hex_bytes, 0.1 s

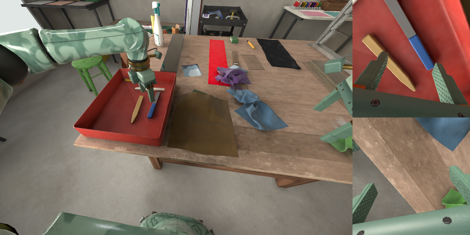R 413 270 199, 0 100 -1, 47 1 88, 110. L -121 338 390, 0 100 0, 60 0 -80, 68. Base. Head 8 52. Camera 428, 0 79 62, 100 0 0

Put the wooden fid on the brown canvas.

8008008008008008000007CF7D87FE80080272B6D6800800800800800
